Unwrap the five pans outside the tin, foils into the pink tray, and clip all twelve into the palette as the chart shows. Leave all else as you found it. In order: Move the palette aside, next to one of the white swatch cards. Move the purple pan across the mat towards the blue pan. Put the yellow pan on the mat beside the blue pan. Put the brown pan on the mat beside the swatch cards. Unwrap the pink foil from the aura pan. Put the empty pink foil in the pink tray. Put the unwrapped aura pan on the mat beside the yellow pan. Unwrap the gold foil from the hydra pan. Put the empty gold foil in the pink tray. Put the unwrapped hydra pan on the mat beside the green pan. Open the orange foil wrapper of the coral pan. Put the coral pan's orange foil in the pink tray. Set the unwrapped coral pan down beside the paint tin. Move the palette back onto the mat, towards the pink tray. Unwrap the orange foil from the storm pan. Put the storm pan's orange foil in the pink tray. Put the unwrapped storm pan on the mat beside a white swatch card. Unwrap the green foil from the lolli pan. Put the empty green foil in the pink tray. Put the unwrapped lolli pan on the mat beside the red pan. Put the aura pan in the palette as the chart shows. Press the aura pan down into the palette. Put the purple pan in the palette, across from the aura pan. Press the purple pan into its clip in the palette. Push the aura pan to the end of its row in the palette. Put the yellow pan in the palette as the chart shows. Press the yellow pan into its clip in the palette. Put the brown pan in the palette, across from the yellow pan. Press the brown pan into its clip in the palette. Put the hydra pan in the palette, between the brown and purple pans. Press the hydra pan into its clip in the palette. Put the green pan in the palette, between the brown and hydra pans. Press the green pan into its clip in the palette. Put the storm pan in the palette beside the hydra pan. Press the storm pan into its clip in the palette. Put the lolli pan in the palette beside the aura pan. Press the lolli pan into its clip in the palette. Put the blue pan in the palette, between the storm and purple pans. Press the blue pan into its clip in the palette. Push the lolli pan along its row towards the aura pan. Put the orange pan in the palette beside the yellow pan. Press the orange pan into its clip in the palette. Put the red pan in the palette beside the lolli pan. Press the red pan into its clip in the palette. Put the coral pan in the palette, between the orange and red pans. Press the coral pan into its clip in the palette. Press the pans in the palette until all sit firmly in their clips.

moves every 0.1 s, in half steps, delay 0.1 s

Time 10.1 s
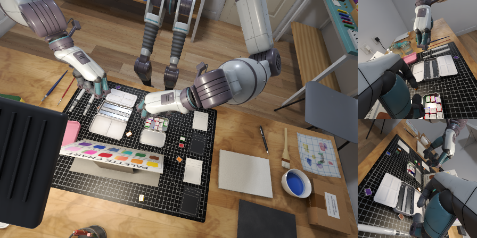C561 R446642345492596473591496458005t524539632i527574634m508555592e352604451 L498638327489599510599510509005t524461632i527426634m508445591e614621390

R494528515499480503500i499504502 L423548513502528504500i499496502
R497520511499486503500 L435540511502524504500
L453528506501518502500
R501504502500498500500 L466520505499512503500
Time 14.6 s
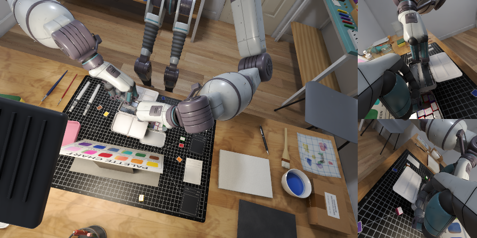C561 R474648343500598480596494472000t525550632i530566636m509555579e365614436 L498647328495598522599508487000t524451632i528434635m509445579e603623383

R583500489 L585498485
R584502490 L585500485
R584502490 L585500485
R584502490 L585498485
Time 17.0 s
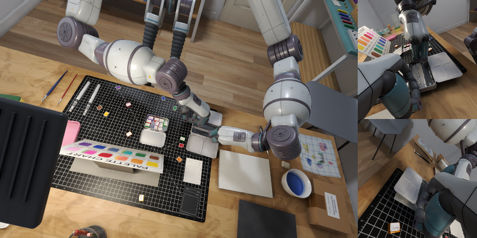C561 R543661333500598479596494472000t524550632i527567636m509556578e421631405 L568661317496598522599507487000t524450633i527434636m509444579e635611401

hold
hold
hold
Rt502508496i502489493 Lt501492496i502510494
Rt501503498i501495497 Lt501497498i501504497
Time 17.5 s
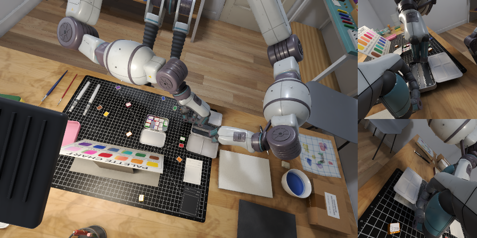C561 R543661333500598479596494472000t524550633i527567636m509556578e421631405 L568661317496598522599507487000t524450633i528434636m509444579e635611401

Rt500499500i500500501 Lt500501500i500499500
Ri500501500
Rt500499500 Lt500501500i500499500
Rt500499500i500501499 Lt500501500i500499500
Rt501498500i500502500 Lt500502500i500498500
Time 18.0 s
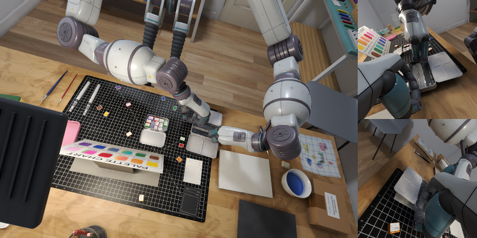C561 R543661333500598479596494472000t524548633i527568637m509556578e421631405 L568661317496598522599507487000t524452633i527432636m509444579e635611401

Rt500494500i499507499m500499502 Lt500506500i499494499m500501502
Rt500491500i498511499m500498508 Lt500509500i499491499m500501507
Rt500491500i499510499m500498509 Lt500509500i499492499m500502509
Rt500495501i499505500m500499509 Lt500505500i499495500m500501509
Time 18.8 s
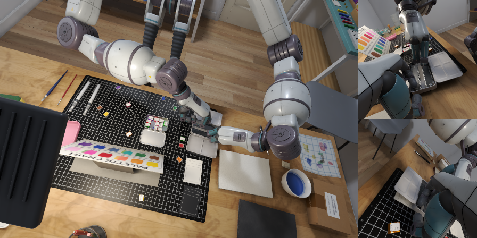C561 R543661333500598479596494472008t524538634i526579635m509554591e421631405 L568661317496598522599507487008t524462633i526421635m509446591e635611401

R471464505m500500501 L502486499
R444466510 L504466498
R416474514 L484454504497496499500
R400480517 L451458515496492497500
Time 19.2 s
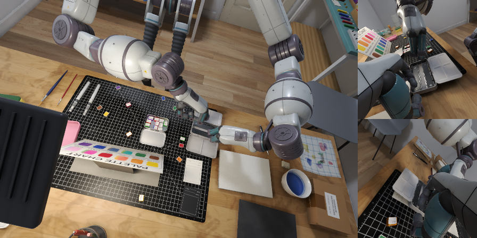C561 R537655334500598479596494472008t524538634i526579635m509554593e415629405 L568658317496598522599507487008t524462633i526421635m509446593e636610400

R392484519 L419468527495490498500
R387486519 L403474531492488498500
R387486519 L396478535492486498500
R389486518 L395480537492486498500
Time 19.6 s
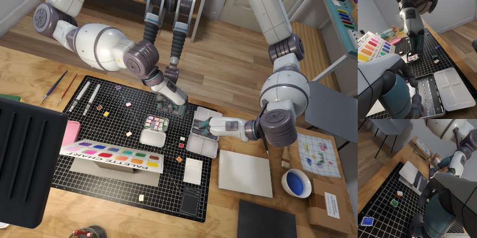C561 R516651338500598478596493472008t524538634i526579635m509554593e397626413 L554650321496598517600505494008t524462633i526421635m509446593e636611402

R391486517 L392480537492486498500
R389488518 L392478537492484498500
R387488519 L391478535493484499500
R387486519 L394478536491486500500
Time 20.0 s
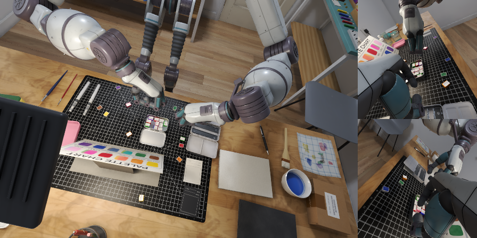C561 R493648341500598478596493472008t524538634i526579635m509554593e379621424 L532646328498599511600502504008t524462633i526421635m509446593e632615401

R389486518e421454560 L394480536490486499500
R391486517 L397480536492486498500
R390486515 L406482532492488498500
R388486516 L419482527493490499500
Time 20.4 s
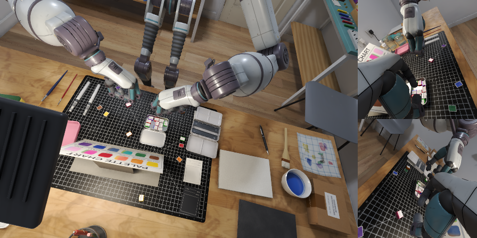C561 R470646345500598479596494472008t524538634i526579635m509554593e363612437 L511641335499600505599500515008t524462633i526421635m509446593e623621398

R389488518 L436488521495492498500
R390486520 L456492515496494500500
R391486517 L475496509
R392486516
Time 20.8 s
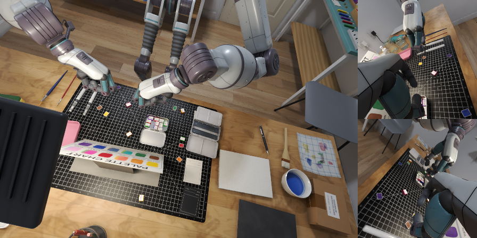C561 R447643349501598479596493472008t524538634i526579635m509554593e351602451 L497638340500600501598500521008t524462633i526421635m509446593e615624394

R403488515 L498500501500500500500
R415490512e469454547
R435494511
R454494507
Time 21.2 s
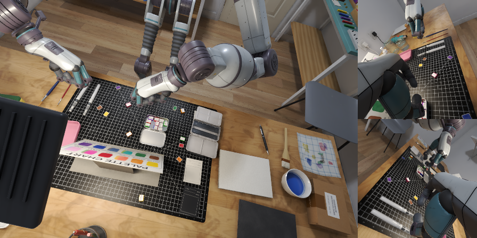C561 R427640352501598479596493472008t524538634i526579635m509554593e343593463 L496638340500600500598500521008t524462633i526421635m509446593e614625393

R475498505
R489498501
hold
hold
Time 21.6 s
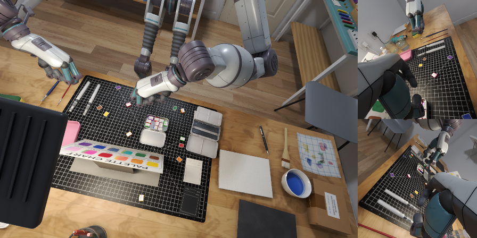C561 R421640353501598479596493472008t524538634i526579635m509554593e341589467 L496638340500600500598500521008t524462633i526421635m509446593e614625393

R511504503500506500500
R523508508502514499500
R536510515505522497500
R546508518507528496500
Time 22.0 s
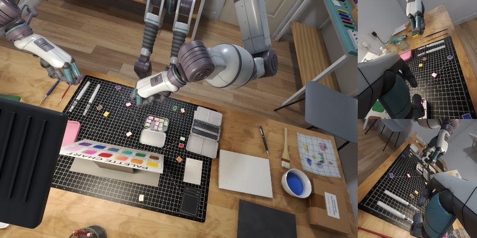C561 R423640354500598480594494468008t524538634i526579635m509554593e341590467 L496638340500600500598500521008t524462633i526421635m509446593e614625393

R555512520507532496500
R558514523506536494500
R561516523506536494500
R562514525509536495500
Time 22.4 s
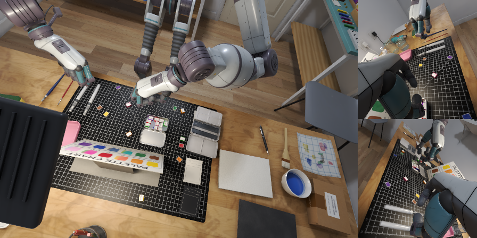C561 R433643358498599486584493447008t524538634i526579635m509554593e342593468 L496638340500600500598500521008t524462633i526421635m509446593e614625393

R562516525509538495500
R560514522507538496500
R560516522507536496500
R558514523507536496500
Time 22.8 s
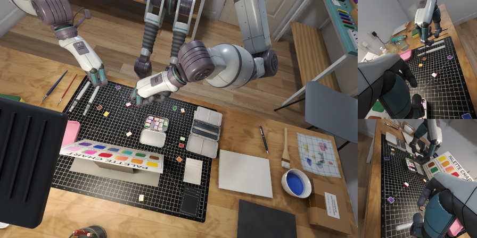C561 R445646363499600492567495426008t524538634i526579635m509554593e347602466 L496638340500600500598500521008t524462633i526421635m509446593e614625393

R553514521507532496500
R544510517505526497500
R532508512505520497500
R521506509504514498500
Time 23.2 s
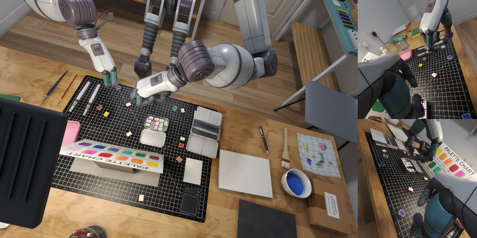C561 R456648367500600497548497412008t524538634i526579635m509554593e355614464 L496638340500600500598500521008t524462633i526421635m509446593e614625393

R512504505
hold
R500500500
hold
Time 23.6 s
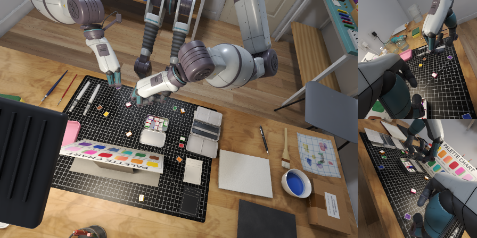C561 R459649369501600498542498409008t524538634i526579635m509554593e358618463 L496638340500600500598500521008t524462633i526421635m509446593e614625393

hold
hold
R503516501500502500500
R505534502
R506550503500502500500
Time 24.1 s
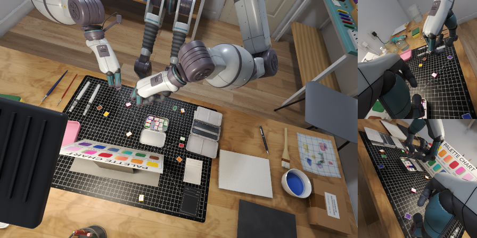C561 R459651369501600498542498409008t524538634i526579635m509554593e358618464 L496638340500600500598500521008t524462633i526421635m509446593e614625393

R505552502
R503546501e506510515
R500534500e501504511
R500516500e499500507
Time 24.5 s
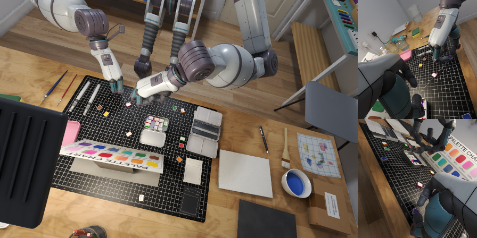C561 R460661369501600498541498409008t524538634i526579635m509554593e360622467 L496638340500600500598500521008t524462633i526421635m509446593e614625393

Re499500503
R500500500
hold
R500500500t500502499i500498500
Rt500505499i500495500
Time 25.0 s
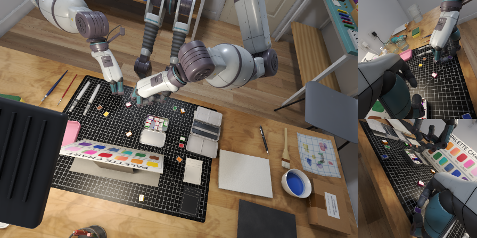C561 R460662369501600498541498409008t524538634i526579635m509554593e360622467 L496638340500600500598500521008t524462633i526421635m509446593e614625394

Rt500505500
Ri500495500
Rt500502500i500495500
Rt500503500i500495500
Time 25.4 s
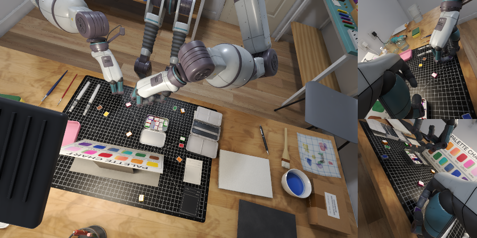C561 R460662369501600498541498409000t524543633i527573635m509554593e360622467 L496638340500600500598500521008t524462633i526421635m509446593e614625394

Rt500499499i500499499
Rt501501498i501498498m500500499
R500498500t501502498m500500496
R500482500500498500500t501504499i501497499
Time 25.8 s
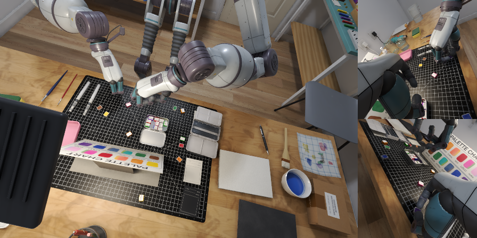C561 R460662369501600498541498409000t524542633i527572635m509554592e360622467 L496638340500600500598500521008t524462633i526421635m509446593e614625394

R504466498500496500500i500496499m500500496
R522456495500490500500m500500496
R548460492500484500500t500506498i500495498m500500496
R576476485500478500500i501494497m500500496
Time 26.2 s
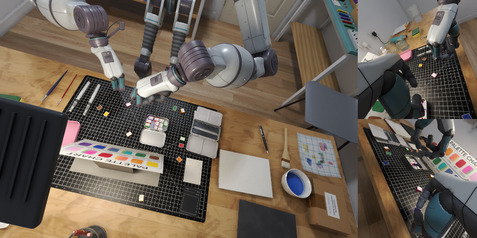C561 R463655369501600498546498411000t524543633i527571636m509554586e360621464 L496638340500600500598500521008t524462633i526421635m509446593e614625393

R595496482500476500500m500500496
R603504480500476500500m500500496
R600508482500476500500e561530428
R576520485499480498500m500501497e544520451
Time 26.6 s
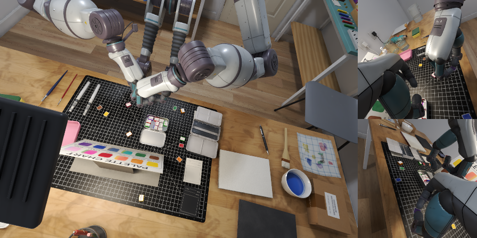C561 R482654365501600498560498420000t524543634i527571636m509554581e370627450 L496638340500600500598500521008t524462633i526421635m509446593e614625393

R548536492499484498500
R521540497499490498500
R506534499499494498500
R497520499
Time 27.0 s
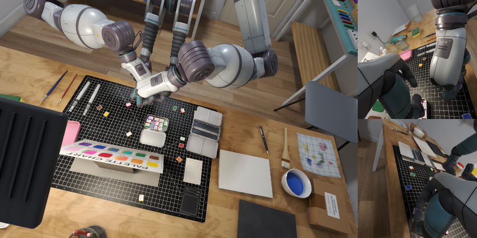C561 R491661363502600498568497426000t524543634i527571636m509555579e377631443 L496638340500600500598500521008t524462633i526421635m509446593e614625393

hold
hold
R500500500
hold
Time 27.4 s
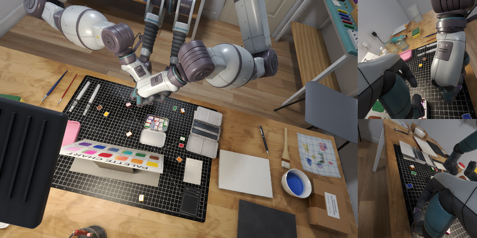C561 R491662363502600497568497427000t524543633i527572636m509555579e377631444 L496638340500600500598500521008t524462633i526421635m509446593e614625394

hold
hold
Rt501505498i501495498 Lt500501500i500499500
Rt500502499i500498499
Rt500499500i500501500 Li500499500
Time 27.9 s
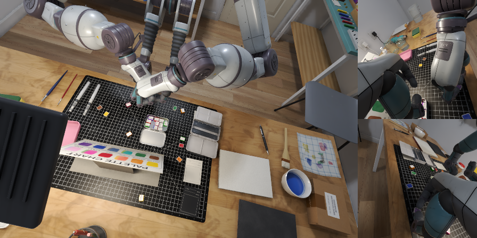C561 R491662363502600498568497427000t524543633i527572636m509555579e377631444 L496638340500600500598500521008t524462633i526421635m509446593e614625393

hold
Rt500498500i500501500
Rt500498500i499503500m500500502
Rt500495500i499506500m500499507
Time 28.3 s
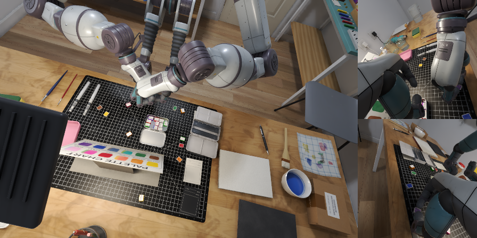C561 R491662363502600498568497427001t523542633i527572636m509555579e377631444 L496638340500600500598500521010t524463633i526420635m509446593e614625393

Rt500497500m500498509
Rt501498500m500499509
Rm500500506
Rm500501504
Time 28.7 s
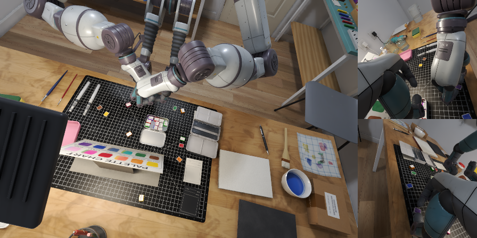C561 R491662363502600497568497427007t524538633i526578636m509553588e377631444 L496638340500600500598500521010t524463633i526420635m509446593e614625393

R500486500
R500468500
R482452496501502502500m500500501 L493502499500494500500
R459448493503506501500 L483504498500488500500
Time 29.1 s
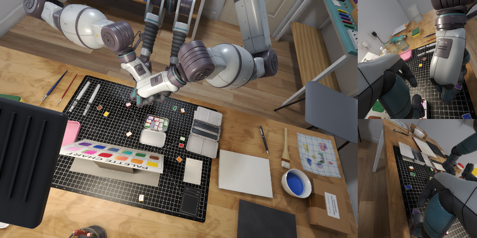C561 R491659363502600497568497427008t524538633i526578636m509554592e377631443 L496638340500600500598500521010t524463633i526420635m509446593e614625393

R431452488503508501500 L470508496500480500500
R409460484503508501500 L461508496498476501500
R396464482501508502500 L452510497498470501500
R394466481500508500500 L447512495497466499500
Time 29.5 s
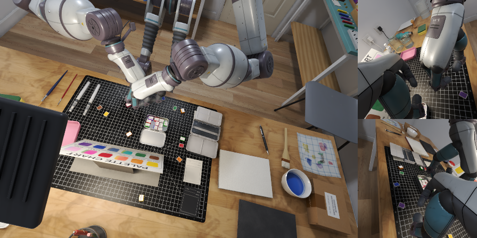C561 R479649361501600499565498424008t524538633i526578636m509554593e369623444 L491640339499600501594501533010t524463633i526420635m509446593e609628393

R394466481502508499500 L444514494497464499500
R394466481503508501500 L444514494498464501500
R396466482501508502500e446438534 L444514494498462501500
R399468483501508502500e450438534 L444514494497462499500
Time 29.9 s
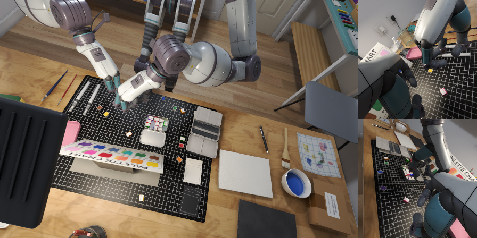C561 R457642357501600499560499420008t524538633i526578636m509554593e356612452 L480642338499600500583501556010t524463633i526420635m509446593e598635394

R408472482501508502500 L443512495496462500500
R421474484501506502500 L443512495496464500500
R441482489503504501500 L445514496497464499500
R457486492500504500500 L447514495497464499500
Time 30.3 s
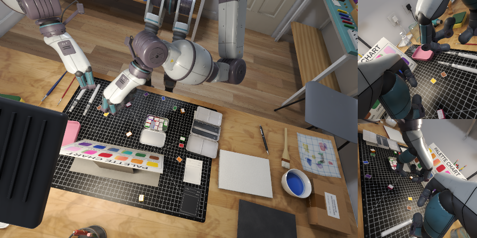C561 R438636354500600500556500417008t524538633i526578636m509554593e347601459 L468645337498600499565502576010t524463633i526420635m509446593e583642395

R477494496 L451512495497468499500
L459510495496474500500
R500500500 L469506497497480499500
L478504498498484501500
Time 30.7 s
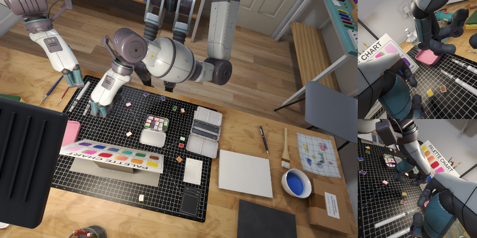C561 R432634353500600500555500416008t524538633i526578636m509554593e345598461 L458647336498600498546503589010t524463633i526420635m509446593e568646396

L490502499
L496502500
hold
hold
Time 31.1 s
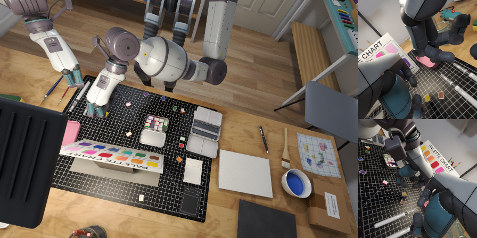C561 R432634353500600500555500416008t524538633i526578636m509554593e345598461 L455648335498600497540503592010t524463633i526420635m509446593e564647397

L498518501500496500500
L495534503500492500500
L495550503500490500500
L496552502498492501500
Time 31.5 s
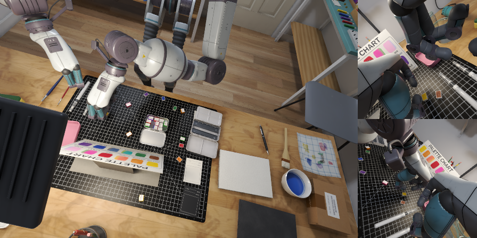C561 R432634353500600500555500416008t524538633i526578636m509554593e345598461 L455652336498600497537503593010t524463633i526420635m509446593e563648399

L498544501e508508518
L498532501e509502509
L499516498
hold
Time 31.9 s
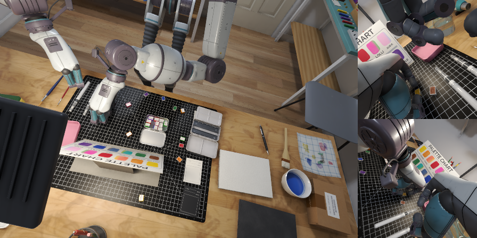C561 R432634353500600500555500416008t524538633i526578636m509554593e345598461 L454660336498600497534504594010t524463633i526420635m509446593e564650403

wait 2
Lt500497500i500503500
Lt500495500i500505500
hold
Li500505500
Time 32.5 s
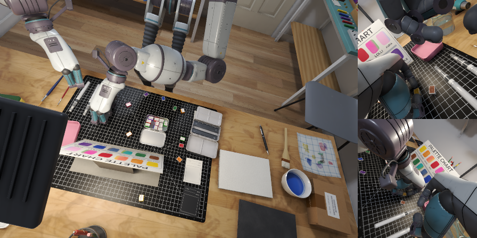C561 R432634353500600500555500416008t524538633i526578636m509554593e345598461 L454661336498600497534504594006t524461633i526423635m509446593e565650403

Lt500498500i500505500
Lt500502499i500501499
Lt501499499i501502498m500500497
Lm500501496
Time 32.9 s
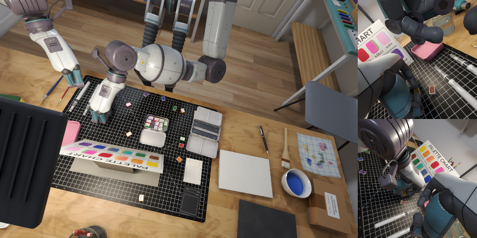C561 R432634353500600500555500416008t524538633i526578636m509554593e345598461 L454661336498600497534504594003t524459633i527426636m509446593e565650403

L500490500500498500500t501496499i501503499
L500472500500494500500i500504499m500500496
L511458503500488500500t500495499m500500496
L527456508499482498500t500495498i500505498m500500496
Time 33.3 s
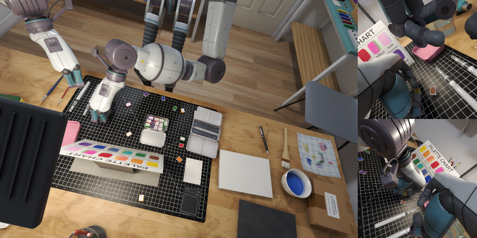C561 R432634353500600500555500416008t524538633i526578636m509554593e345598461 L454658336498600497532504595003t524459633i527426635m509446588e563650402

L555468513499474498500t501494498i501506498m500500496
L582484521500468500500m500500496
L600498527502464499500m500500496e547516540
L607504528501462497500e550514541
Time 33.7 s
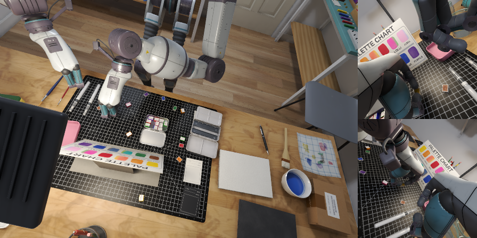C561 R432635353500600500555500416008t524538633i526578636m509554593e345598461 L464652338498600496516504599003t524459633i527427636m509446583e565651406

L606504526501460497500m500499498e549512544
L604506527501460497500e547512547
L604504527501462497500m500498498e546510546
L604504527501464497500e546510546
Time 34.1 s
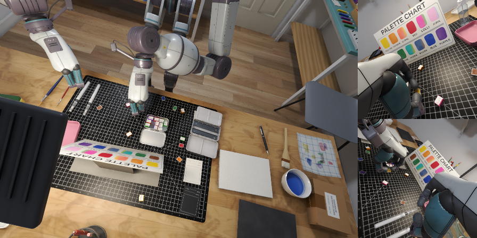C561 R432634353500600500555500416008t524538633i526578636m509554593e345598462 L486652344498600496489504599003t524459633i527427636m509445580e576654415

L589512524501466497500e538508543
L563526515501472497500e526506538
L535538510501480497500e515506531
L515538503501488497500
